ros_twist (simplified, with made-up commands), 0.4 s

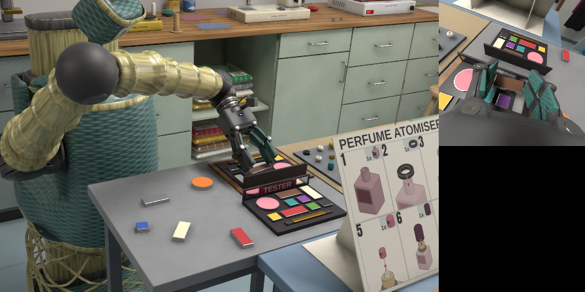R 458 262 64, 80 7 -60, 6 -100 -4, 61. Camera 1392 -482 641, -76 50 -42, 54 84 5

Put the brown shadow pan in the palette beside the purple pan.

twist: {linear: {x: 0.006, y: 0.039, z: -0.026}, angular: {x: 0.03, y: -0.04, z: -0.26}}
gripper: {position: 0.060}
